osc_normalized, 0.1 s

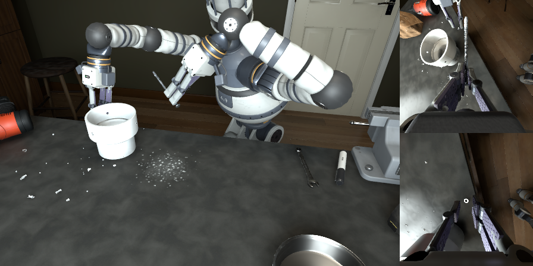R 579 13 40, 22 11 -97, -86 -44 -24, 26. L 419 205 141, 47 -40 -79, -88 -32 -36, 5. Camera 738 812 460, -46 -70 -54, -84 55 0

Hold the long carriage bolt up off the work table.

[0.000, 0.000, 0.000, 0.000, 0.000, 0.000, 0.57, 0.000, 0.000, 0.000, 0.000, 0.000, 0.000, 1.00]
